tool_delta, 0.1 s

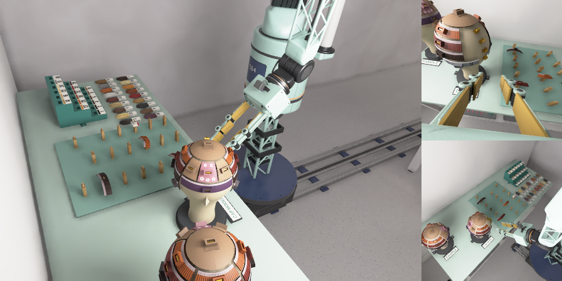R 90 609 830, -64 65 -41, -53 2 85, 52. Camera 788, 5 59 81, 100 -8 0

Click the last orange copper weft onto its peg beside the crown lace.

R511539511499482504500
